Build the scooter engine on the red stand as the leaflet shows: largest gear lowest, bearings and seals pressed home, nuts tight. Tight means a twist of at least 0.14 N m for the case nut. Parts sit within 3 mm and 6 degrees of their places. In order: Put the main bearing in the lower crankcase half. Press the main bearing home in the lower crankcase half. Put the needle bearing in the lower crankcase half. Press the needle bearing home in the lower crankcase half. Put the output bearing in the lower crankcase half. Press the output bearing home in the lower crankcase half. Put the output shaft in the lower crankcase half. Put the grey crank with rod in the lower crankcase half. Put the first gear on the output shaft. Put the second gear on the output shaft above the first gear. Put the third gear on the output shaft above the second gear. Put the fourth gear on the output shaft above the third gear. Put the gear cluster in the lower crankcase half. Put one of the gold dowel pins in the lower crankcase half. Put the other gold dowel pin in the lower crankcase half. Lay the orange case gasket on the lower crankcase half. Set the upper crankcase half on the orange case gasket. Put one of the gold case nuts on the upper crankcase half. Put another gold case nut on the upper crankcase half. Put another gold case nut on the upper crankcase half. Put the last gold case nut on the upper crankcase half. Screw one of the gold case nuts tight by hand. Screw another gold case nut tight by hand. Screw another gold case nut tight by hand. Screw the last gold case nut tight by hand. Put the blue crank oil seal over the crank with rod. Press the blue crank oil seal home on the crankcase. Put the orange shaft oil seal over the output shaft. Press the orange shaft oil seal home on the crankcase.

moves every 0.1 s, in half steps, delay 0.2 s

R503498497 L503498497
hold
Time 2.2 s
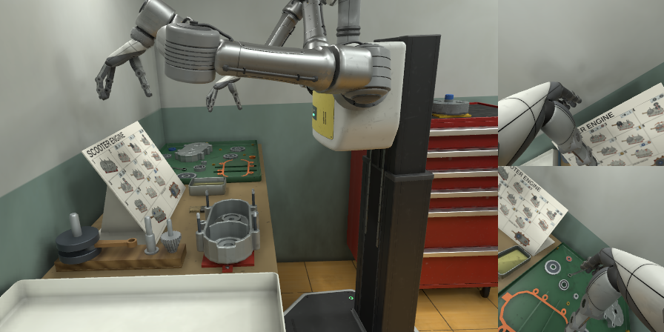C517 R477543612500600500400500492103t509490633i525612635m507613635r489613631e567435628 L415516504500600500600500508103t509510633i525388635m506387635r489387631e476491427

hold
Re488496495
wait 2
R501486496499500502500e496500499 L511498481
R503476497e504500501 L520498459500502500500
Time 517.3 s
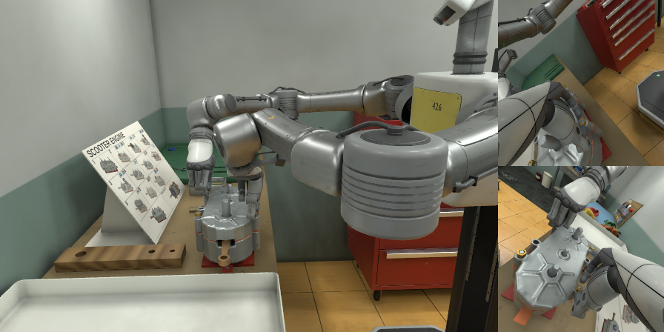C517 R470583476500600501511501401009t517532623i518569623m507546580r489543571e531535552 L502583439501600498501498400009t517468623i518431624m507453580r490457571e543526337

R505498497501426498500t501505500i500496501 L503498503502442501500t501495500i501504500
R506500500501466498500t501505500 L503500503503474503500t501494500i501505500
Rt501505500i501495500 L503502503502494501500t501494500
Rt500500499i501494500 Lt501494500i500505500
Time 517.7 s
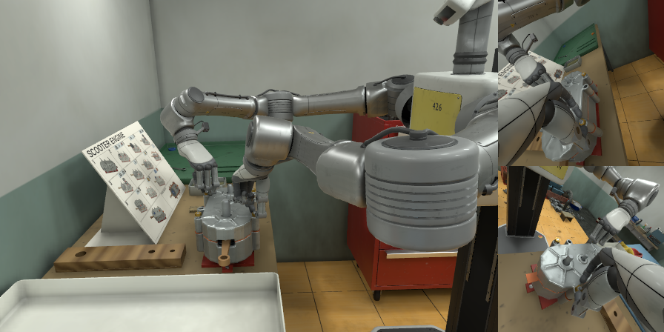C517 R470583475500600500563500422007t517534622i518568624m507546580r489543571e526534537 L503582439501600499545499410007t517466623i518432624m507453580r490457571e545528334

Rt500499500i501494500 Lt501494500i500505500
Ri501495500 Lt500500499i500505500
R502500501i501494499 Lt501496498i501503498
Rt501512496i502489494m499500499r500501499 L502500501500502500500t503478490i504520488m500500498r500500498
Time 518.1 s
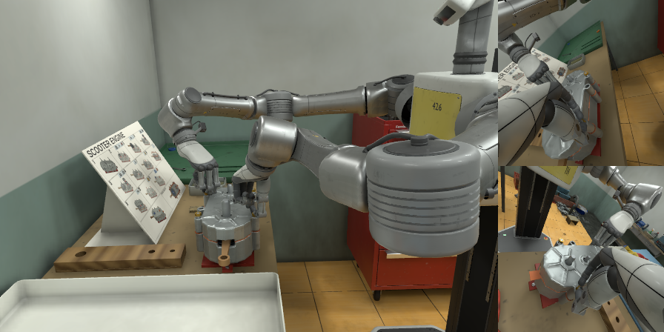C517 R470583475500600500566500425001t517537622i519561624m507547580r489543571e525534536 L503583439500600500547500412000t518460623i519437624m507453580r490457571e545529333

R502500501500516500500t503528487i505474481m500500497r500501497 L502500501500516500500t505464480i508532476m500500496r500500497
R503500503500536500500t506541475i509465466m500500496r500500497 L502500501500536500500t507457471i510538466r500500497
R502500504499550502500t506542473i509464464r500500497e515506556 L502502501500550500500t507457470m500500497r500500497
R503500503497554500500t506543473i509463464m500500497r500500497 L500502503500554500500t507458470i510539465m500500497r500500497
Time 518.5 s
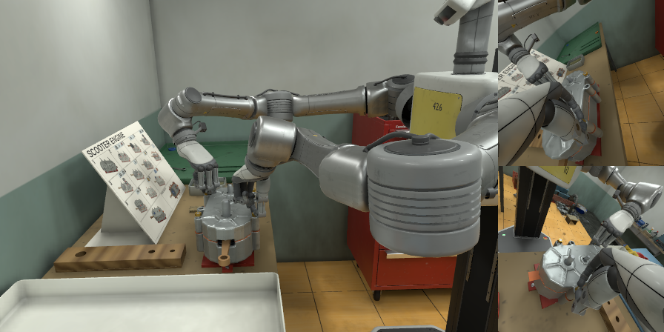C517 R470583475500600501560501420000t517537622i520559624m507547578r489544569e526535539 L503583439500600500540500408000t518459623i519437624m507453577r490457568e545527334

R504500501497556500500t506542473m500500497r500500497 L500500506500554500500t506460471m500500497r500500497
R506500500498556499500t506541474m500500497r500501497 L502500507500554500500t506460472m500500497r500499497
R506500500498556499500t506541473m500500497r500501497 L502500507500556500500t506460472m500500497r500499497
R506500500497554500500t506540473m500500497r500501497e522494548 L503500508500556500500t506461472m500500497r500499497
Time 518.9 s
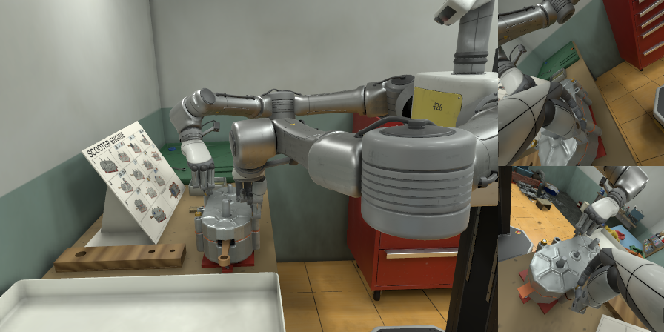C517 R470583475500600501530501405000t518538623i520561624m507547574r489544565e529535549 L503583438501600500508500400000t518457622i518434624m507453574r490457565e543525336

R506500500499538502500t506540473m500500497r500501497 L503500508500542500500t506460472m500500497e475508531
R506500500499520502500t505537477i508463468 Lt505463475i509539470r499499499
Rt502518492i503480489m500501500r500500501 Lt502482491i504521490m500499500r500499500
Rt500499500i500499500m500500502 Lt500501500i500500501m500500502r500500501
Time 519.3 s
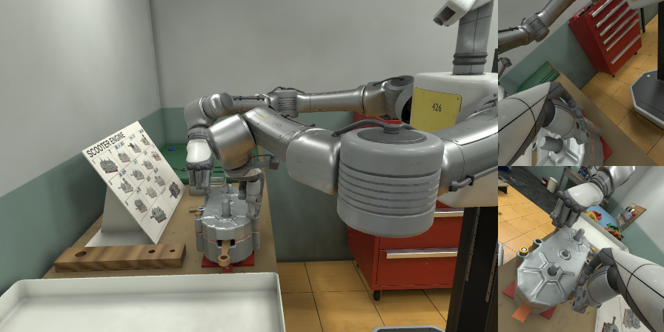C517 R470583476500600501496501400000t518539623i520561624m507547570r489545561e533534558 L502583438501600500473500404000t518457623i518434624m507453570r490455561e539527341

Ri500501500 Li500499500
Rt500499500i500502500 Li499497500r500501501
Rt500499500i500502500 Lt500499499i499497500
Rt500498500i500502500 Lt500500499i499497500
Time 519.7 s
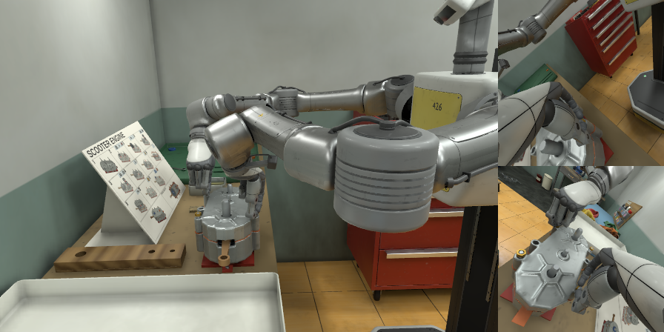C517 R470582475500600500493500400000t517538623i520561624m507547571r489545562e534534559 L503583439501600500471500404000t518460623i519436624m507453571r489455562e538526342

Rt499494500i499507500m500500501r500499502 Lt499504499i499494500m500500501r500500501
Rt499493499i499507499m500500505r500499505 Lt499508499i500496500m500500505r500501505
Rt500496499i499504499m500500506r500499506 Lt499508499m500500506r500501506
Rt500501500m500500506r500499505 Lt499504500i500501500m500500506r500501506
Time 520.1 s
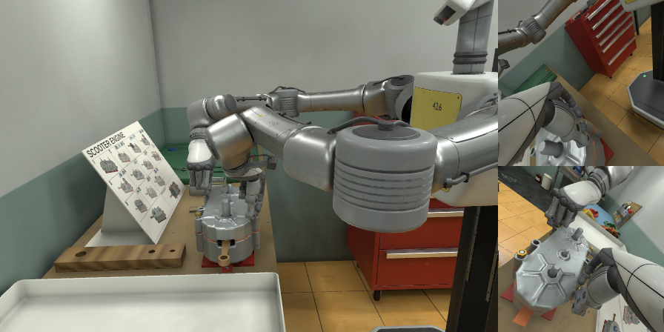C517 R470583476500600500493500400007t517533623i519567624m507547572r489545564e534534559 L503583439501600500471500404006t517463622i518429624m507453572r489456563e538526342

Rt500502500r500499504 Lt500500501i500502499m500500504r500500504
R503498500 Li500503500
Rm500500501 Lt500499500i500502500
Lm500500501
